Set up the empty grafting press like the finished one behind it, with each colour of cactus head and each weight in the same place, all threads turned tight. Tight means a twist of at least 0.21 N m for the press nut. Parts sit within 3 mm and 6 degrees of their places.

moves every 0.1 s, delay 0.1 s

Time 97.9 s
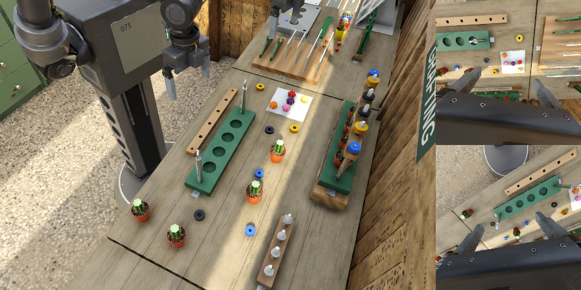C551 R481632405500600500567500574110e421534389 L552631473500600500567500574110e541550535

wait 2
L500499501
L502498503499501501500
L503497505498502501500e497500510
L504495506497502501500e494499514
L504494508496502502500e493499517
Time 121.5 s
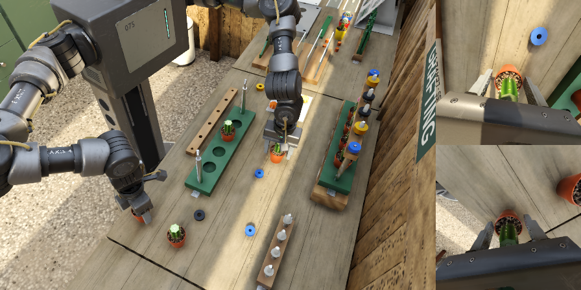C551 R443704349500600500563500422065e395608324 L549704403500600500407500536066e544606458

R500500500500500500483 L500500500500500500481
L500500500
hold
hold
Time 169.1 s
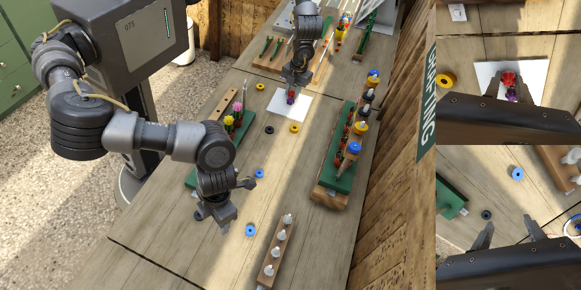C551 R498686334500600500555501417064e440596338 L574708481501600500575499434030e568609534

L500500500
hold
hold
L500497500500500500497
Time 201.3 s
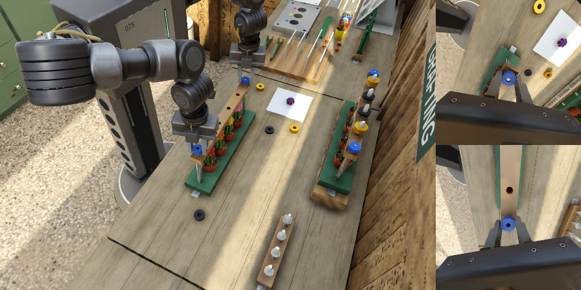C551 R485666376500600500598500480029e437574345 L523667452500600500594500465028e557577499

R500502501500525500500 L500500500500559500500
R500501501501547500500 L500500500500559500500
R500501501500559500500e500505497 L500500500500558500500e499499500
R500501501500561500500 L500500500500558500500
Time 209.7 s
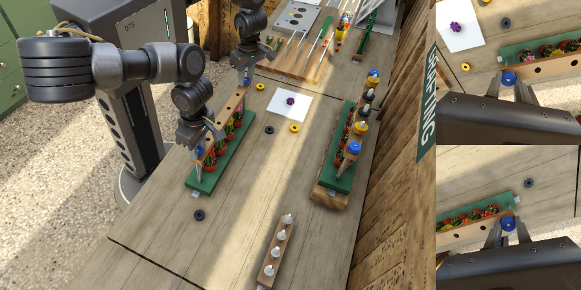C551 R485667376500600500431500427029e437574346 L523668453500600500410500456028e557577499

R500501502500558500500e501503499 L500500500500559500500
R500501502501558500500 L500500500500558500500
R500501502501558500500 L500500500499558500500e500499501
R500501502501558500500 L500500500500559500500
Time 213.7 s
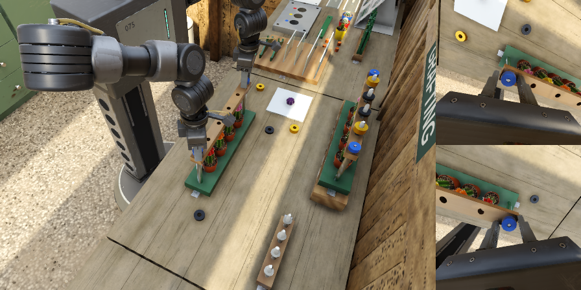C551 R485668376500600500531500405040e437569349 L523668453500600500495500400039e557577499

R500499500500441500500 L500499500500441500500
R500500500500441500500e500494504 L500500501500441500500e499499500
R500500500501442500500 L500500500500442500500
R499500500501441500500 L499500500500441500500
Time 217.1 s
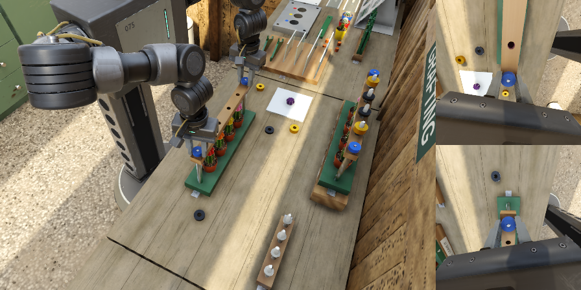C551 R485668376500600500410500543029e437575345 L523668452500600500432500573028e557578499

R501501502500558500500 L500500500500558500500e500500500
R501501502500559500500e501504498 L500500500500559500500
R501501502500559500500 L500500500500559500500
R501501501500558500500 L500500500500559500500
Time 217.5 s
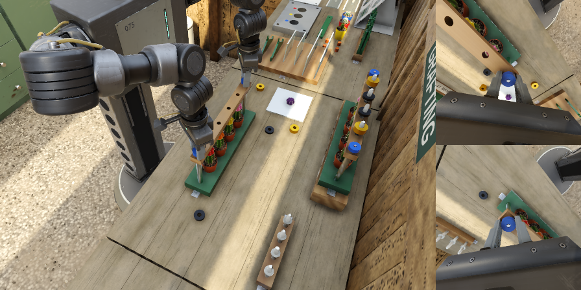C551 R485668376500600499472501596029e438577344 L523668453500600500509500600028e557578499

R501501501500554500500e500504498 L500500500500554500500e500499500
R501501501500535499500 L500500500500535500500
R501501501500514499500 L500500500500514500500
L500500500500503500500
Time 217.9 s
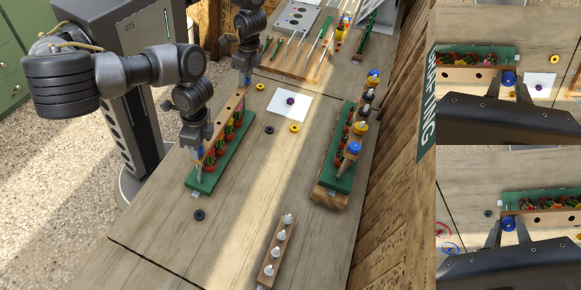C551 R485668376500600499533501595029e438578344 L523668453500600500565500576028e557578499

hold
hold
R501501501500500500511 L500500500500500500512
hold
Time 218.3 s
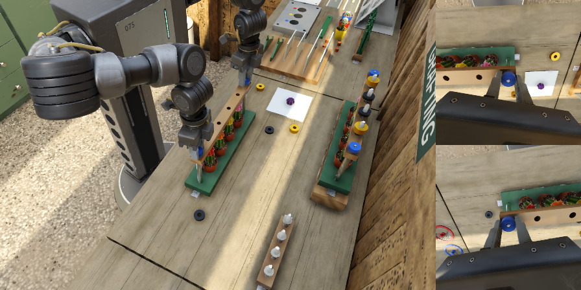C551 R485668376500600500534501594034e438578344 L523668453500600500566500575028e557578499

hold
hold
R500499500500495500500 L500500500500496500500
R500499500500476500500 L500500500500476500500
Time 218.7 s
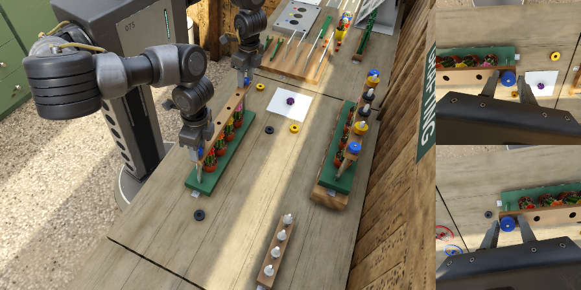C551 R485668376500600499532501595040e438578344 L523668453500600500565500576040e557578499

R500500500500455500500 L500500500500455500500
R500500500500444500500e498495502 L500500500500444500500e500498500
R500500500501442500500 L500500500500442500500
R499499500500442500500 L500499500500442500500
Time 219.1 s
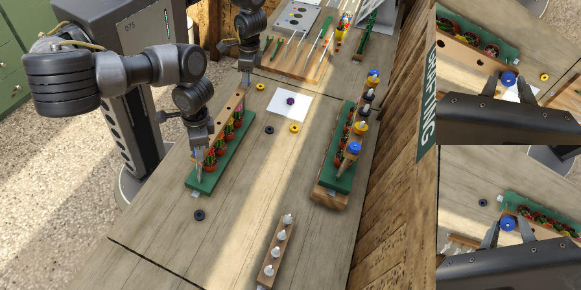C551 R485668376500600500461500592040e438577344 L523668453500600500498500600040e557578499

R500500500500441500500e499494503 L500499500500441500500
R500500500500441500500 L500500500500441500500e500498501
R500500500500442500500 L500500501500441500500
R500500501500441499500 L500500501500441500500
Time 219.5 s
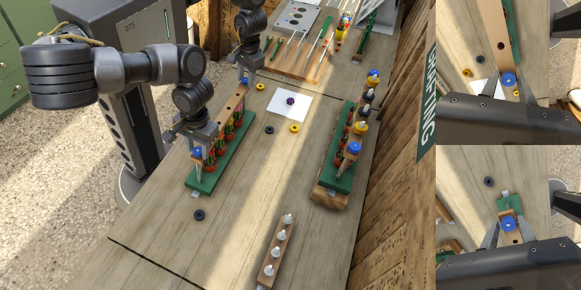C551 R485668376500600500405500532040e437575345 L523668453500600500424500565040e557578499

R499500500500441500500e499495503 L499500500500441500500e500499500
R500500499500441500500 L499500500500442500500
R500500500500442500500 L500500500500442500500
R500500500500442500500e500494503 L500500500500442500500e500499500
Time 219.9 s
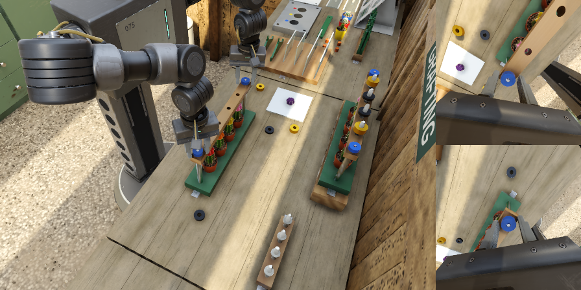C551 R485668376500600500414500450040e437573346 L523668453500600500401500485040e557578499

R500499500500442500500 L500500500500442500500
R500499501500442500500 L500500500500442500500
R499500500500442500500e499495504 L500500500500441500500e499499500
R500500500500441500500 L500500500500441500500
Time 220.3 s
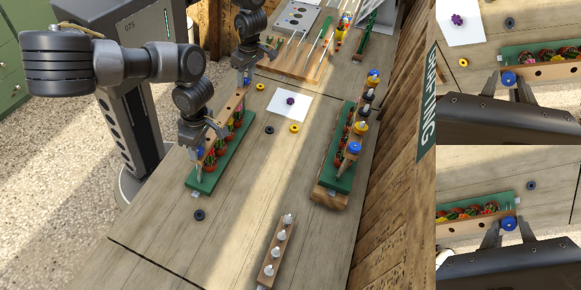C551 R485668376500600500480500402040e438571348 L523668453500600500446500416040e557578499

R500500500501442500500 L500500500500442500500
R500500500501442500500e500494503 L500500500500442500500
R500500500500441499500 L500500500501441500500
R500500500500442499500 L499500500501442500500e499497499
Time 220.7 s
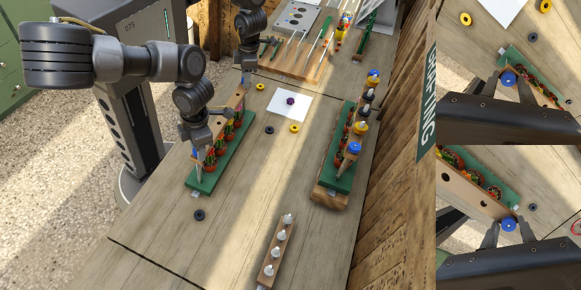C551 R485668376500600500560500420040e438568349 L523668453500600500526500403040e557578499

R500500500500441500500 L499500500500441500500
R500499500500441500500e501493506 L500499500500441500500
R500500500500442500500 L500499501500442500500
R500500501500441500500 L500500501500442500500e499498500
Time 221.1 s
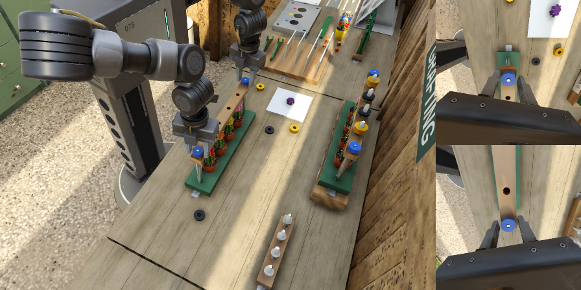C551 R485668376500600500600500492040e438566351 L523668453500600500590500456040e557577499

R499500500500446500461 L500500500500446500460
R499500500500465500500 L500500500500465500500
R500500500500486500500 L500500500500486500500
hold
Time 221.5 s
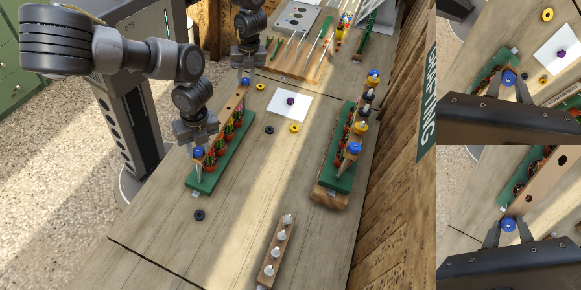C551 R485668376500600500590500543029e438565352 L523668453500600500600500506028e557577499

hold
hold
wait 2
R500500500500524500500 L500500500500524500500
R500500500500547500500e499502498 L500500500500548500500
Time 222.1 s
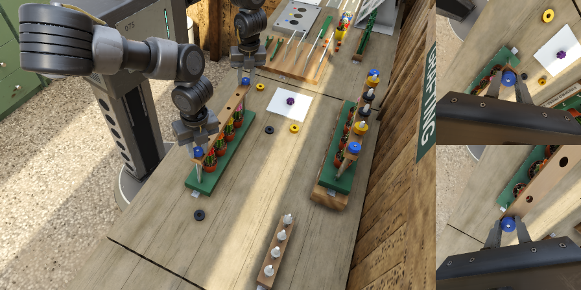C551 R485668376500600500595500532029e438566352 L523668453500600500600500494028e557577499

R500500500500558500500 L500500500500558500500
R500500500500559500500 L500500500500560500500e499498499
R500500500500559500500 L500500500500560500500
R500500500500558500500 L500500500500560500500
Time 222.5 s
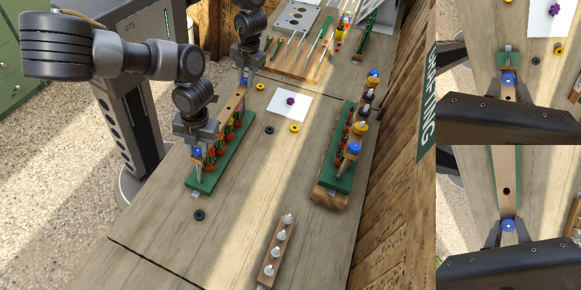C551 R485668376500600500587500451029e438567350 L523668453500600500561500421028e557577499

R500500500500558500500e499504497 L500500500500559500500e500500500
R500500500500559500500 L500500500500560500500
R499500501500559500500 L500500500500560500500
R499500501500558500500 L500500500500560500500e500500500
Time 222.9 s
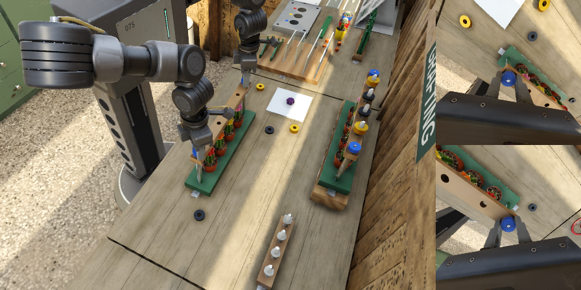C551 R486668376500600500521500402029e437570348 L523668453500600500480500402028e557578499

R499500501500558500500 L500500500500559500500
R499500501500558500500e500503498 L500500500500559500500
R499500501500558500500 L500500500500559500500
R499500502500559500500 L500500500500560500500e500499500
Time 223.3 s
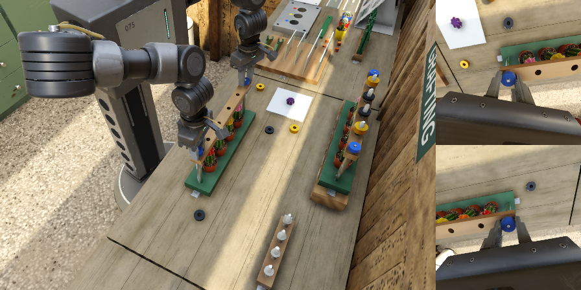C551 R485668376500600500441500419029e437572347 L523668453500600500413500451028e557578499

R499500502500559500500 L500500500500560500500
R500500502501558500500e500504498 L500500500499560500500
R500500502501558500500 L500500500499560500500
R500500502501559500500 L500500500500559500500e500499500
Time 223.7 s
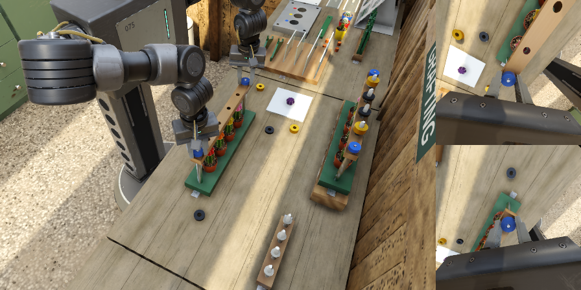C551 R485668376500600500400500490029e437574346 L523668453500600500406500534028e557578499

R500500502501559500500 L500500500500552500500
R500500502501558500500 L500500500500544500500
R500500502500558500500e501504498 L500500500500537500500
R501500502500558500500 L500500501500529500500
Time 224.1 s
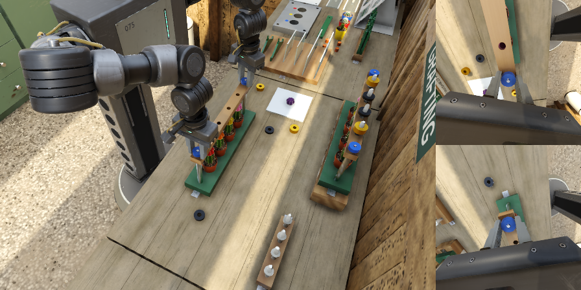C551 R485668376500600499427501568029e437576345 L523668452500600500445500584030e557578499

R501500502500559500500 L500500501500521500500
R501500502501559500500e500504498 L501500501500514500500
R501500501501558500500
R501500501500554500500
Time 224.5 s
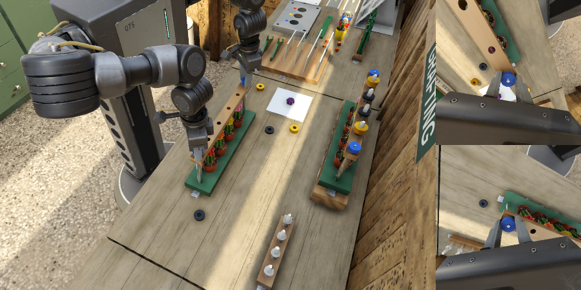C551 R485668376500600499502501600029e438578344 L523668452500600500464500593028e557578499

R501500501500536500500 L500500500500501500500
hold
hold
R501500501500500500500
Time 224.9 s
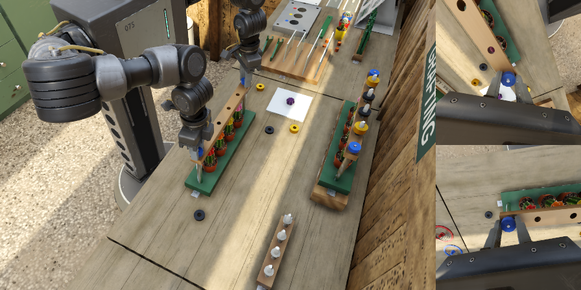C551 R485668376500600500534501594029e438579343 L523668452500600500465500594028e557578498

hold
hold
R501500501500499500511
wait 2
R500500500500500500500
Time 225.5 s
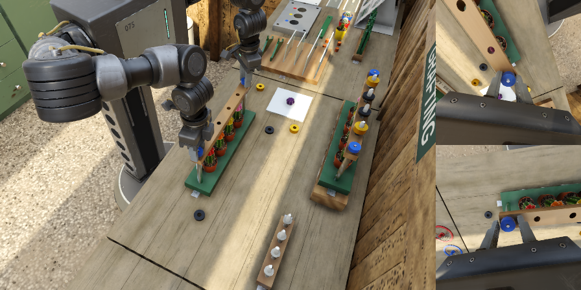C551 R485668376500600500533500594040e438579343 L523668452500600500465500594028e557578498

R500500500500496500500 L500500501500501500500
R500500500500476500500e499496502 L500500501500505500500
R500500500500455500500 L500500501500512500500e499498501
R500499500500444500500 L500500500500518500500
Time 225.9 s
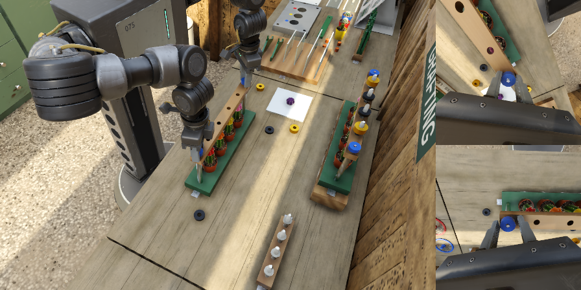C551 R485668376500600500502500600040e438578344 L523668453500600500472500596028e557578499

R500499500500442500500 L500500500500521500500
R500500500500442500500e499494502 L499500500500518500500
R500500500500442500500 L499500500500514500500
R500500501500441500500 L499500500500509500500
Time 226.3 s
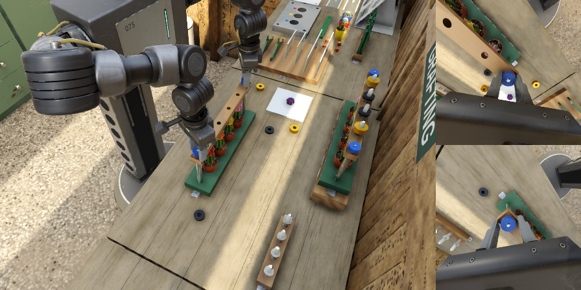C551 R485668376500600500427500568040e438576345 L523668453500600500495500600027e557578499

R499500500500441500500e498495502
R500499500501441500500
R500499500501442500500
R500500500500441499500e500494503
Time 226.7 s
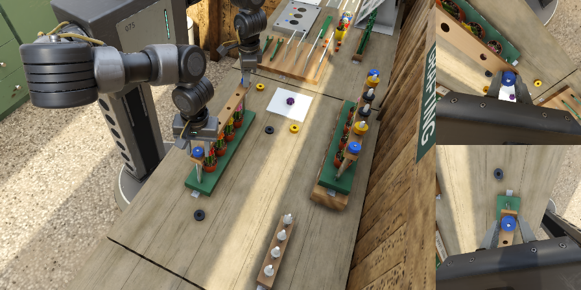C551 R486668376500600500400500490040e437574346 L523668453500600500497500600027e557578499

R499500500500441499500
R499500500500441500500
R500500500500442500500e500495504
R500500500500441500500
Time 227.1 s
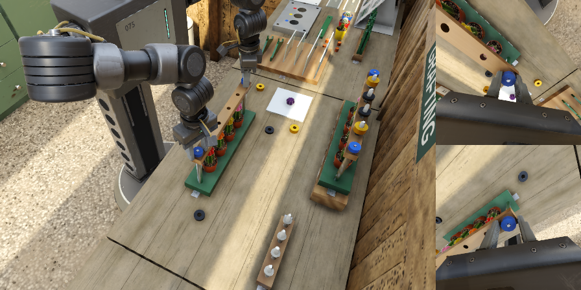C551 R485668376500600500441500419040e438572347 L523668453500600500497500600027e557578499

R499499500500441500500
R499499500500441499500e500494504
R500500500501442499500
R500500500500442500500
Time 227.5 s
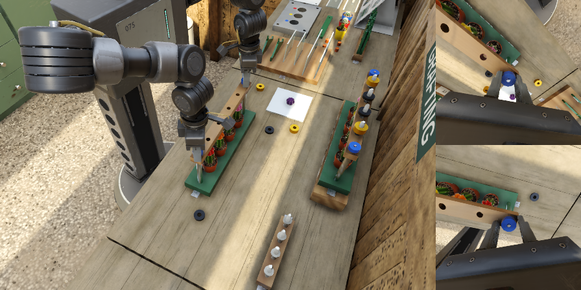C551 R485668376500600500522500403040e437570348 L523668453500600500498500600027e557578498

R500500500500442500500e501494505
R500500500500442500500
R499500500500441500500
R499500500500442500500e500494504
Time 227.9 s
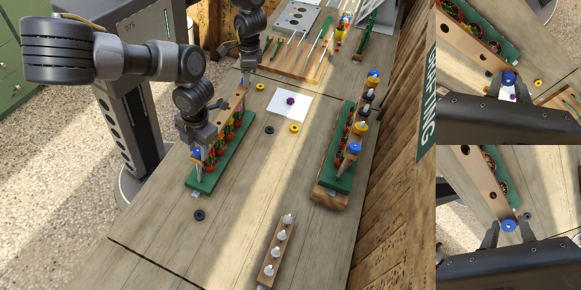C551 R485668376500600500588500452040e438568350 L523668453500600500498500600027e557578498

R499500500500441500500
R500499500500441500500
R500499500500446500461e500494504
R500500500500465500500
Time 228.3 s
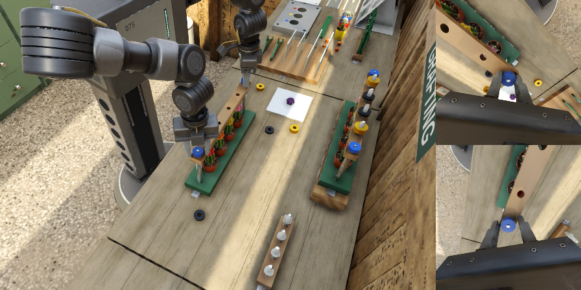C551 R485668376500600499595500532040e438565352 L523668453500600500498500600027e557578498

hold
hold
hold
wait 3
R500500500501524500500 L500500500500507501500
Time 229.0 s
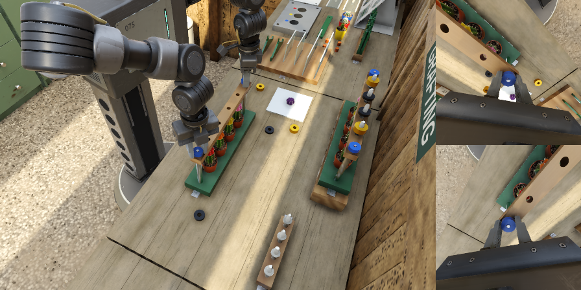C551 R485668376499600499590501543029e438565352 L523668453501600500498500600027e557578498

R500500500500548500500e498504496 L500500500500513501500
R500500500500560500500 L500500500500520500500
R500500500500560500500 L500500500500524500500
R500500500500561500500e499504496 L499500500500521500500e499497500
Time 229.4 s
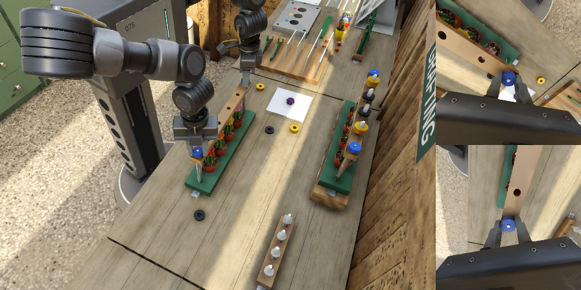C551 R485668376499600500598501480029e438568350 L523668453500600500516500599028e557579499

R500500500500560500500 L499500500500514500500
R500500500500560500500 L500500500500508500500
R499500500500560500500 L500500500500504500500
R499500501500561500500e500504497
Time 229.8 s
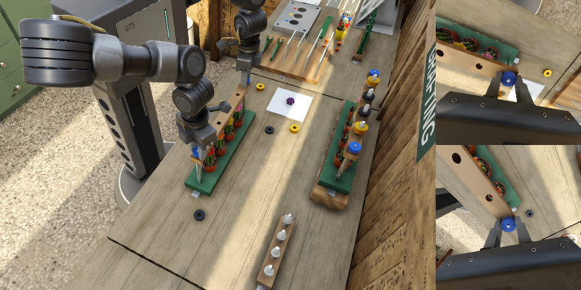C551 R486668376500600500548500412029e437570348 L523668453500600500532500595029e557578499

R499500501500560500500
R499500501500560501500
R499500501500560501500e501505498
R499500501500560501500
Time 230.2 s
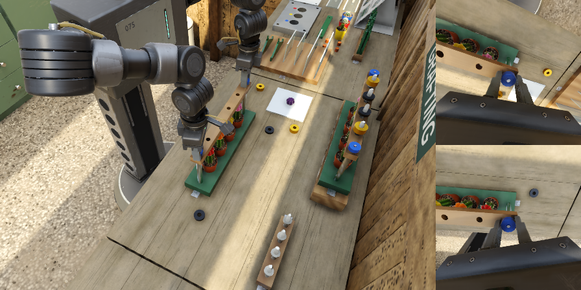C551 R486668376500600500463500407029e437572347 L523668453500600500532500595029e557578499

R499500502500560500500
R499500502500560500500e501504498
R499500502500560501500
R500500502500560501500
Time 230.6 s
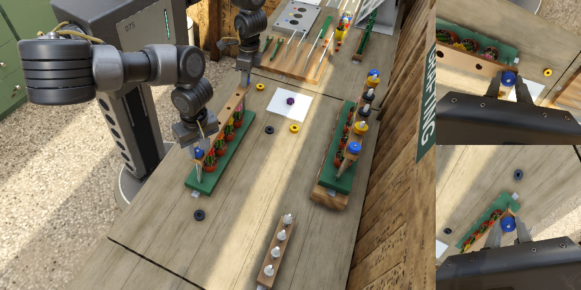C551 R485668376501600500405501468029e437574346 L523668453500600500533500595029e557578499

R500500502501558500500e501505498
R500500502501553500500
R500500502500545500500
R500500501500536500500
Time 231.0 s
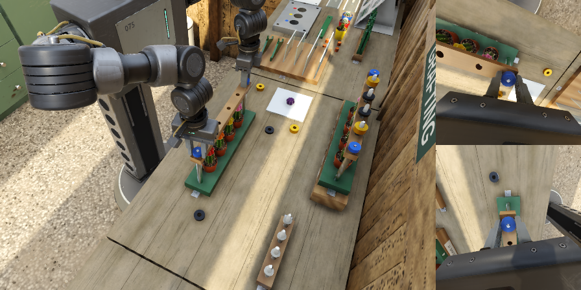C551 R485668376500600500410500545028e437576345 L523668453500600500533500594029e557578498

R500500500500528500500
R500500500500520500500
R500500500500513500500
R500500500500508500500
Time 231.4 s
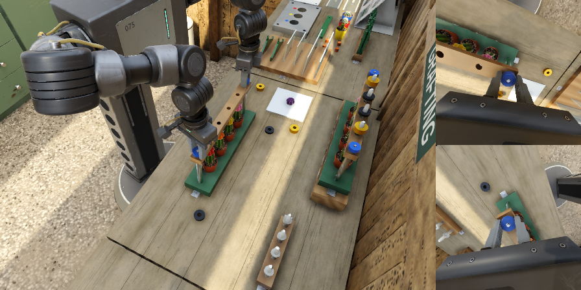C551 R485668376500600500431501572027e438577344 L523668453500600500533500594029e557578499

hold
hold
R499500500500502500512 L500500500500500500510
hold
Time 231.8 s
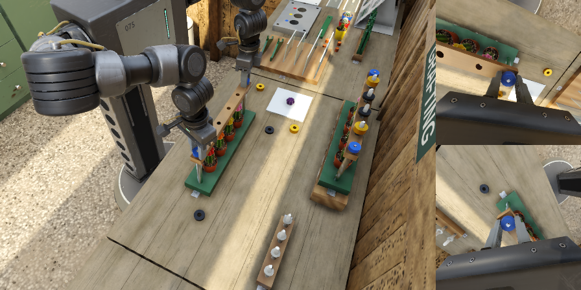C551 R486668376500600499434501575027e438577344 L523668453500600500533500594029e557578499

hold
hold
hold
R500498501 L500498501
